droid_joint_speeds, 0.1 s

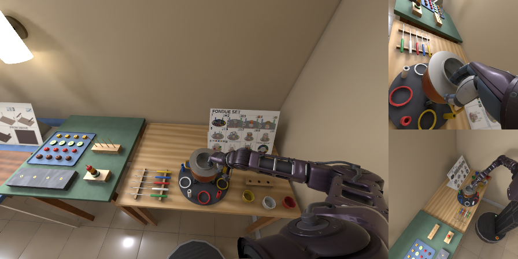R joints 22 65 -57 114 35 -39 33, 410 -213 206, 0 3 -100, 90 43 1, 25, tips 12 19 104, 20 56 105, 6 57 105, -9 36 47, -18 35 43. Torso joints 901. Base. Head -17 47. Camera 126 -27 822, 65 -20 -73, -29 -96 0

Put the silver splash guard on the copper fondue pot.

[-0.03, -0.09, -0.02, -0.13, -0.05, 0.06, -0.03, 0.88, 0.000, 0.000, 0.000, 0.000, 0.000, 0.000, 0.000, 0.000, 0.000, 0.000, 0.000, 0.000, 0.000, 0.000, 0.000, 0.000, 0.000, 0.000, 0.00, 0.00, 0.00]
